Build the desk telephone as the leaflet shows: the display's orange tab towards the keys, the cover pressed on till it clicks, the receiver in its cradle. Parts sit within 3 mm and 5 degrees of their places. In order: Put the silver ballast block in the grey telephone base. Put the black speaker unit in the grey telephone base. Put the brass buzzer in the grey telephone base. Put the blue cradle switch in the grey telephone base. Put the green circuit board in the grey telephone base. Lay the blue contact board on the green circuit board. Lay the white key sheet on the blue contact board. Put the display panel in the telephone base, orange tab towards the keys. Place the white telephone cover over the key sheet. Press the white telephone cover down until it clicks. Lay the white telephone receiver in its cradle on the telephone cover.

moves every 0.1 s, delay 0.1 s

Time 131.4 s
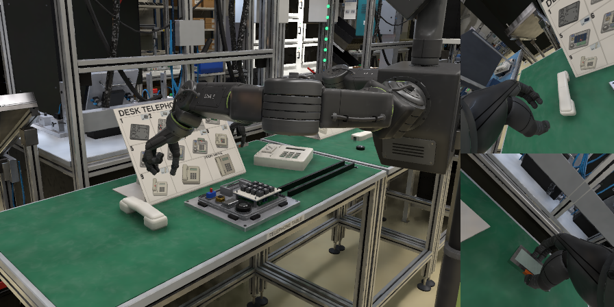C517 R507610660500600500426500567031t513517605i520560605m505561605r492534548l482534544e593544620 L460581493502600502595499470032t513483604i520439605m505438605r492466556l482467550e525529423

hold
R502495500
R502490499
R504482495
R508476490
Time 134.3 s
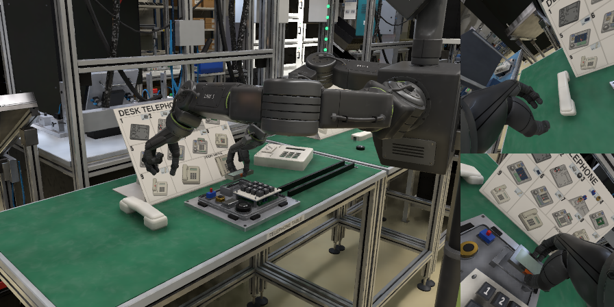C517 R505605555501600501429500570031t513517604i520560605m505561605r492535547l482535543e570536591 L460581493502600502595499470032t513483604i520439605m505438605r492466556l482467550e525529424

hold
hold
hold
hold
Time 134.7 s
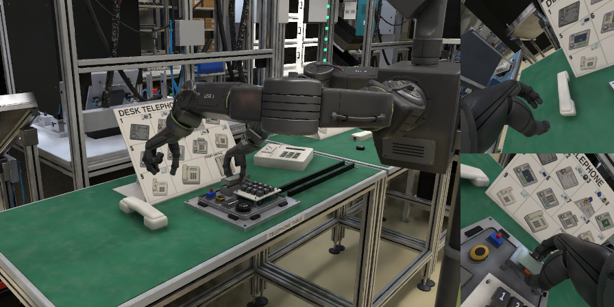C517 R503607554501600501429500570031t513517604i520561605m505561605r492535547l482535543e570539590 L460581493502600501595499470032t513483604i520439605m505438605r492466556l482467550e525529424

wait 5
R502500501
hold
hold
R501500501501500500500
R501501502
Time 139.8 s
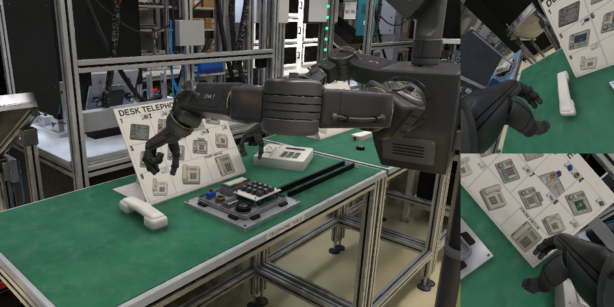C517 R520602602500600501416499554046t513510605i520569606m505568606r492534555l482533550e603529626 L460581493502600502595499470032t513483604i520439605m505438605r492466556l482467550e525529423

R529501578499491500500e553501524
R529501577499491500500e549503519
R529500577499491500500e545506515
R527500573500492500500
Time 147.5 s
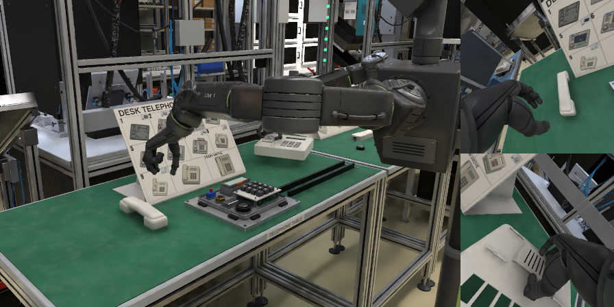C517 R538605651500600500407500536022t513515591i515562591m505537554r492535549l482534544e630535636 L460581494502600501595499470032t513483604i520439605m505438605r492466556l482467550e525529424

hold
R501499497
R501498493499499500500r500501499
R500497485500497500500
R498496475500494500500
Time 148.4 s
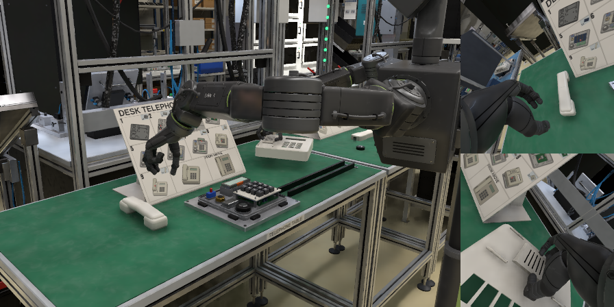C517 R537603640500600500404500528023t513515591i515562591m505538553r492536547l482535543e630534636 L460581494502600501595499470032t513483604i520439605m505438605r492466556l482467550e525529424

R494489428500483499500
R495490426500482499500
R495490425499481500500e478494495
R495490425499481500500e474491493
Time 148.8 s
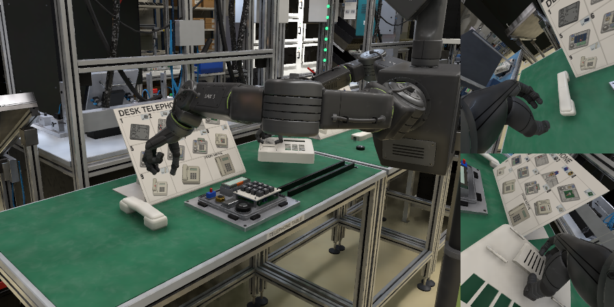C517 R534600616500600500400500507022t514515591i515562591m505538553r492536547l482535543e625531635 L460581494502600501595499470032t513483604i520439605m505438605r492466556l482467550e525530424

R494490426499482500500e468491490
R492490427499482500500e465491488
R488490429499482500500
R483490431499482499500
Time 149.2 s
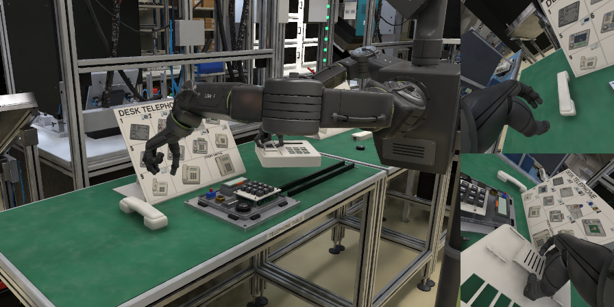C517 R531597592500600500401500487022t514515591i515562591m505538553r492536547l482535543e614528631 L460581493502600501595499470032t513483604i520439605m505438605r492466556l482467550e525529424

R478490434500482499500
R473490436500482500500e450494471
R469489438500482500500e450495467
R467489439499482500500e452496464
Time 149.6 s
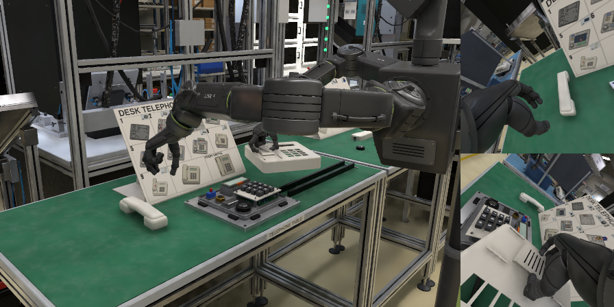C517 R525594573501600500405501470022t514515591i515562591m505538553r492536547l482535543e602527625 L460581493502600501595499470032t513483604i520439605m505438605r492466556l482467550e525529424

R466489440499482500500
R466490441499482501500
R466490442500482501500
R467491444500482501500
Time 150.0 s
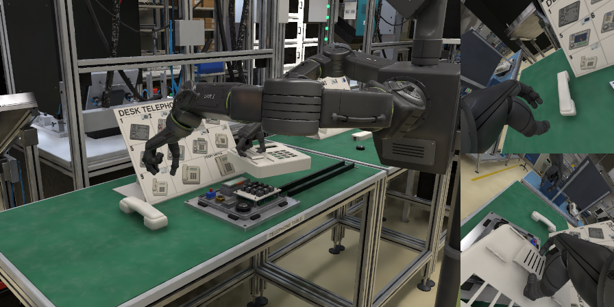C517 R512591551502600500414502449022t514515591i515562591m505538553r492536547l482535543e583527610 L460581493502600501595499470032t513483604i520439605m505438605r492466556l482467550e525529424

R470493448500484501500e466514456
R474497453499485501500e471515458
R479502462499488501500e477517464
R484508471499491501500e483524472
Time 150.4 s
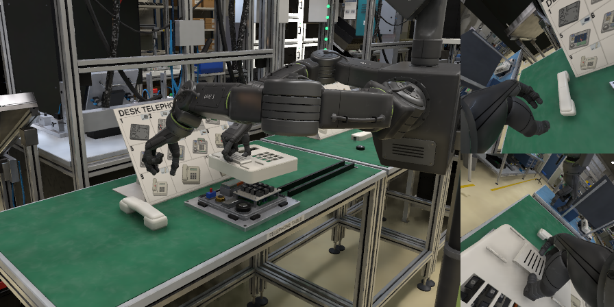C517 R502590534502600501425502434022t514515591i515562591m505538553r492536547l482535543e573532596 L460581493502600502595499470032t513483604i520439605m505438605r492466556l482467550e525529424

R490515481500494501500e488528480
R494521489e493533487 Le499500501
R498525496e497533493
R500527499e499535495
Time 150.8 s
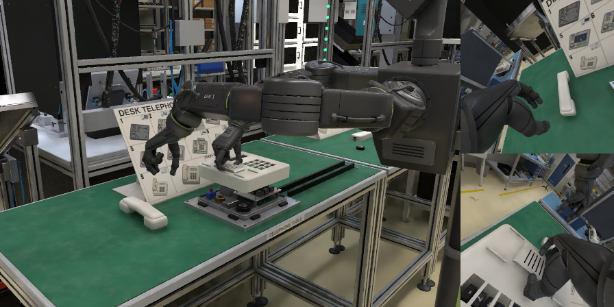C517 R498594528501600500430501429022t514515591i515562591m505538553r492536547l482535543e570541592 L460581493502600501595499470032t513483604i520439605m505438605r492466556l482467550e525529424

R501526500500500500500e501533496
R501524500e503532496
R502520500e502526496
R502515500e502521496
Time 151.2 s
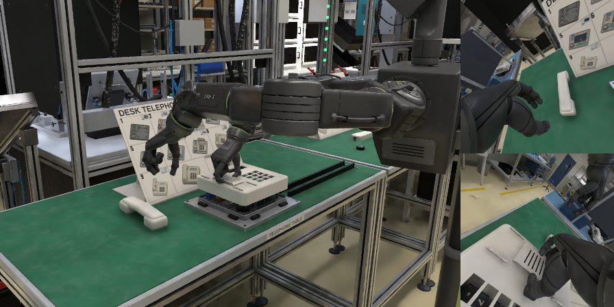C517 R498602527501600500430501429022t514515591i515562591m505538553r492536547l482535543e571549591 L460581493502600501595499470032t513483604i520439605m505438605r492466556l482467550e525529423

R502511501e501513497
Rt502516494i501485495
R502503501
hold
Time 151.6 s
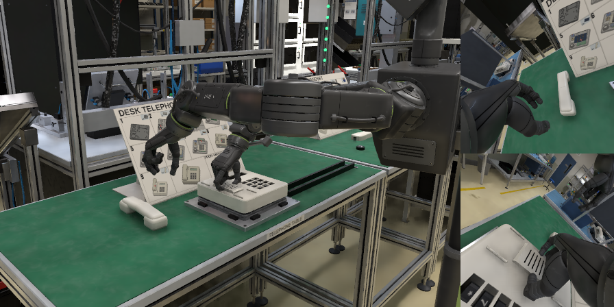C517 R498607527501600500430501429022t514515591i514563591m505538553r492536547l482535543e571554590 L460581493502600502595499470032t513483604i520439605m505438605r492466556l482467550e525530423

hold
hold
hold
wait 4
R502498501
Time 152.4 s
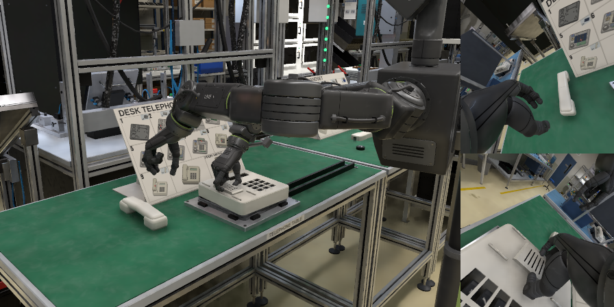C517 R498607528501600500430501429022t515516591i513563592m505538553r492536547l482535543e571554590 L460581493502600502595499470032t513483604i520439605m505438605r492466556l482467550e525530424

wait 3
R502499501500499500500
R502499501500498500500
R502500502500496499500
R501501502499495499500
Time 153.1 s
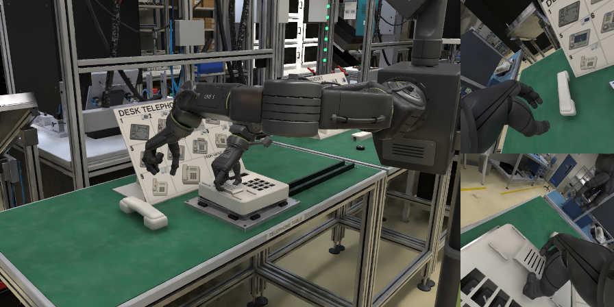C517 R498607528501600500431501427022t515516591i513563592m505538553r492536547l482535543e572555591 L460581493502600502595499470032t513483604i520439605m505438605r492466556l482467550e525530424

R501504502499495499500
R501505501
R502505501
R502504500t500515494i503484494
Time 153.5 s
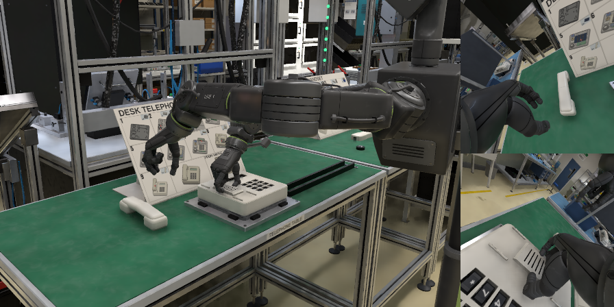C517 R498609528502600499434501425022t515516591i513563592m505538553r492536547l482535543e572556590 L460581493502600502595499470032t513483604i520439605m505438605r492466556l482467550e525530424

hold
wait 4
Rt499508498i501491498
R502498500t501500500i500499500
Rt500499500i500501500
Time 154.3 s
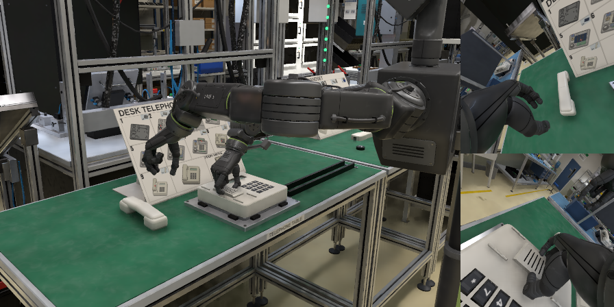C517 R498610528502600500434501425022t515516591i514563592m505538553r492536547l482535543e572557590 L460581493502600502595499470032t513483604i520439605m505438605r492466556l482467550e525530424

R502497500t500498500i500502500
Rt499498500i500502500
R502497500t499497500i500502500
R502496501t498495500i499505500m500499503r500499503l500499503
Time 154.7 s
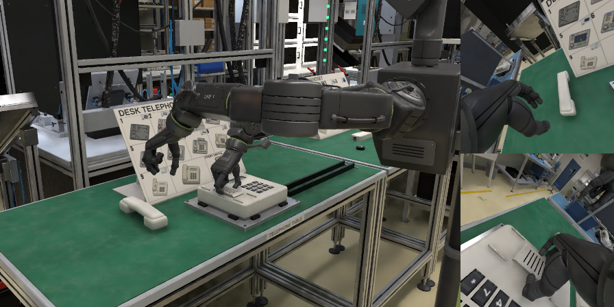C517 R498609528502600500434501425026t515513591i514566592m505538553r492536547l482535543e572557590 L460581493502600502595499470032t513483604i520439605m505438605r492466556l482467550e525530424

R502494501m500500505
R501491501i499503499m500500505r500498506l500498505
R502488500m500500505l500500503
R502485500m500499504r500500503
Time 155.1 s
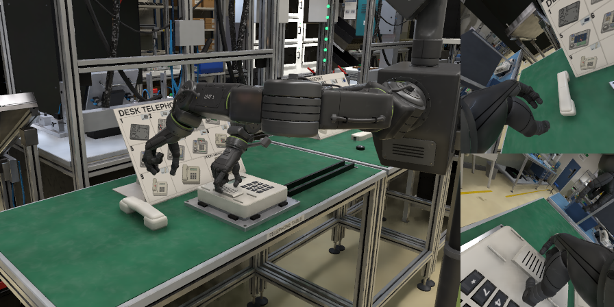C517 R498607528502600499434501425032t513509591i513570592m505537558r492534552l482533547e572556590 L460581493502600502595499470032t513483604i520439605m505438605r492466556l482467550e525530424

R502484500m500499504r500500502l500500501
R501486501r500500502l501499502
R501489501
hold
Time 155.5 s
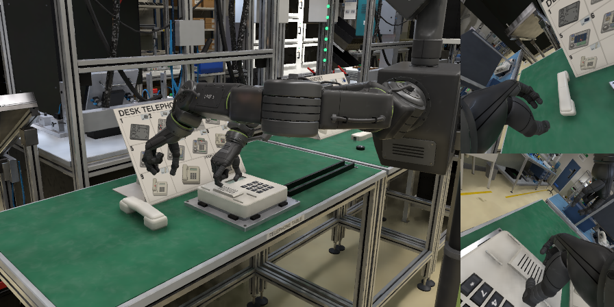C517 R498603528502600500434501425032t513508591i513570591m505536562r492534555l482533549e571553591 L460581493502600502595499470032t513483604i520439605m505438605r492466556l482467550e525530424

R502496500
hold
hold
hold
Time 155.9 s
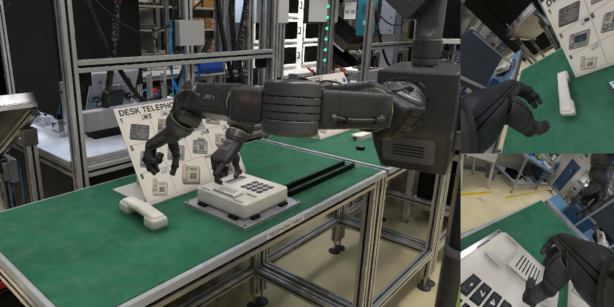C517 R498602528503600500434501425032t513508591i513570591m505536562r492534555l482533550e571553591 L460581493502600502595499470032t513483604i520439605m505438605r492466556l482467550e525530424

R502499503t500505499i500495500
R504500506
R506501512500500501500
R509502517t501505500i501495500
R511503522500500501500i501495500e510500519
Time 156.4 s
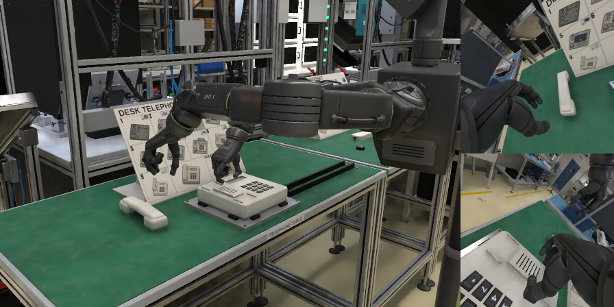C517 R499602530502600500434501424026t513513590i513566591m505536562r492534555l482533550e572553592 L460581493502600502595499470032t513483604i520439605m505438605r492466556l482467550e525530424

R512503525500500501500i501495500
R512503526500500501500t500502500i500495500
R512504525500500501500i500495500
R510508521t500502500i500495501
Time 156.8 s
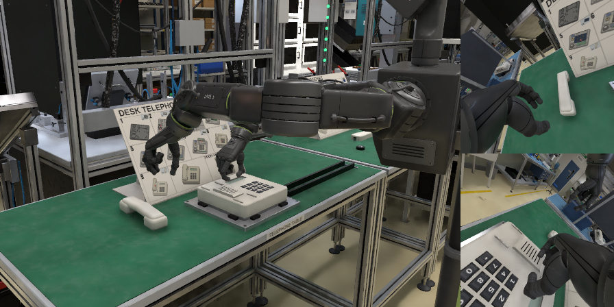C517 R502603538501600500434500425018t514517591i514559591m505536562r492534555l482533550e577554601 L460581493502600502595499470032t513483604i520439605m505438605r492466556l482467550e525530423

R508512516t500504500i500495501
R506515510t501504500i501495500
R504516505t501504500i501494500
R502514502t501504500i501494500
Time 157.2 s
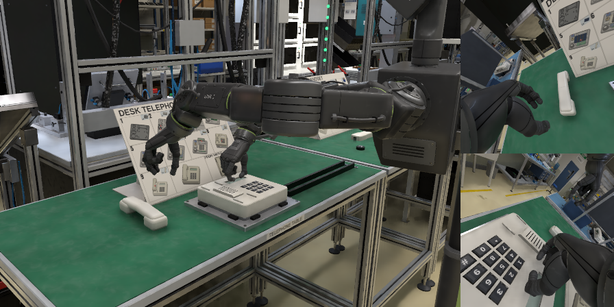C517 R504607543500600500434500425011t514521591i515553592m505536562r492534555l482533550e580556604 L460581493502600502595499470032t513483604i520439605m505438605r492466556l482467550e525530423

R502512501t500504500i500495500
R501510500500500501500t500504500i500494500
R502509500t500504500i501495500
R502509501t500504500i500500501
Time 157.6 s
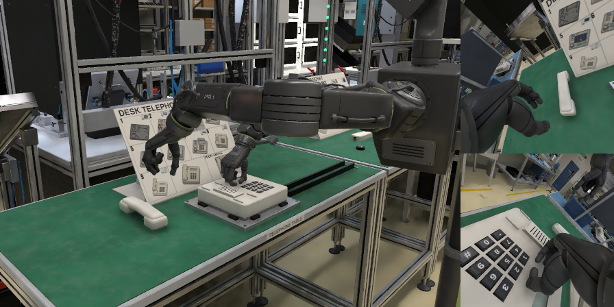C517 R504610543500600499434500425004t515525591i515547592m505536562r492534555l482533550e580558603 L460581493502600502595499470032t513483604i520439605m505438605r492466556l482467550e525530423

R503509501i500501500
R503509501t500504500
hold
Rt500504501i499501501
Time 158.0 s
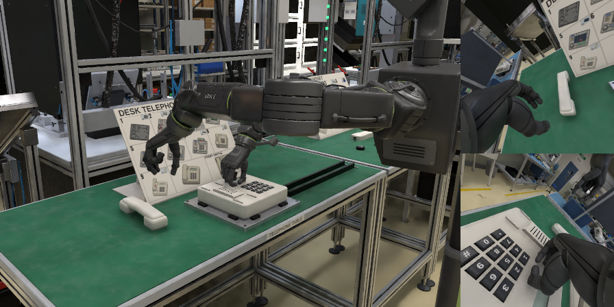C517 R504611543499600499434499425001t514528590i516548590m505536563r492534555l482533550e580558603 L460581493502600502595499470032t513483604i520439605m505438605r492466556l482467550e525530424

Ri499502501
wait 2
Rt500502501i499502502
hold
R501506500 L499501501500499500500t500506500i500494500m500495500
R501503500t501501500i500499501 L498502503500496500500t500511500i500489500m500489500
R502497502t501507497i501493498m500500498r500500498l500500499 L493507508500490500500t500513500i500488500m500488500
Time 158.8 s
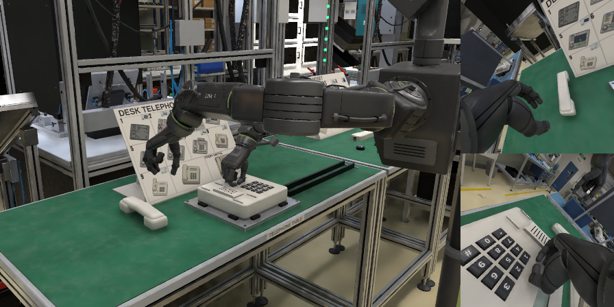C517 R504611544499600499434499425000t514531589i515549590m505536563r492534555l482533550e580559603 L460581494502600502596499471037t513485604i520436605m505436605r492466556l482467550e524529424

R504487504t502513493i502488494m500500497l500500498 L488513515500481500500t500509500
R509478512t502509496i502492496m500500498e507486514 L483520523499471501500
R516470523t499494502i499506501m500499500r499500500l501500500e513481522 L478525531499461501500e468497561
R524471535t497480505i497519503m500500502r500500502l500500501 L474529536499454502500
